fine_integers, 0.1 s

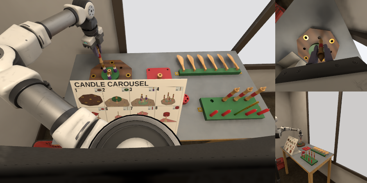R 776 190 147, 0 1 -100, 91 -41 0, 19. Base. Head -2 60. Camera 237 -2 653, 50 -2 -87, -3 -100 0
77624,19050,14672,-26313,-17093,-62,1891,0,0,0,-333,10474

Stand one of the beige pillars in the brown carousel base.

77136,19703,13659,-26313,-17079,-96,48,-7,-9,0,-333,10468
